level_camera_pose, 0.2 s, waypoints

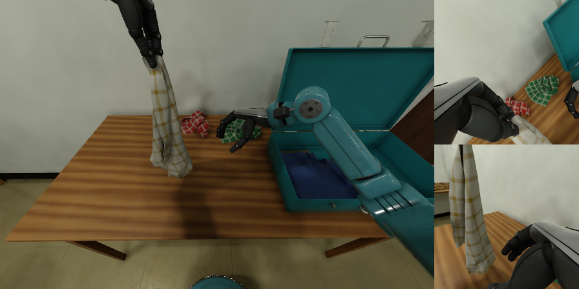R 29 312 319, -56 77 -29, -52 -6 85, 49, tips 15 15 124, 21 79 125, 4 79 125. L -126 99 338, 13 99 -3, -20 0 -98, 0, tips 14 -39 125, 21 -52 126, 4 -51 125. Base. Head 0 46. Camera 581, 0 72 70, 100 0 0
R507578330444577471448494585049t500500500i500500500m500500500 L469525334513599497480500402000t500500500i500500500m500500500 B500500500 E500500

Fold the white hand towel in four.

R507580330441575469449495586050 L469525335t502487496i499510497m500502499
